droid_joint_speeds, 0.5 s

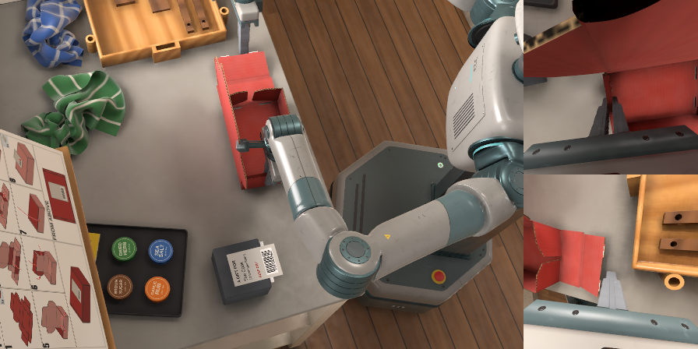R joints 86 38 -87 84 -77 82 -155, 662 -186 20, -11 29 -95, 31 -90 -31, 0. L joints 108 39 -113 113 -82 74 -89, 554 187 44, 0 0 -100, 34 -94 0, 9. Torso joints 583. Base. Camera 672 848 1616, -6 -39 -92, -99 -11 11

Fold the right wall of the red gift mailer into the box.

[-0.03, -0.01, 0.03, -0.03, 0.05, -0.01, -0.03, 1.00, 0.00, 0.00, 0.00, 0.00, 0.00, 0.00, 0.00, 1.00, 0.000, 0.000, 0.000, 0.000]
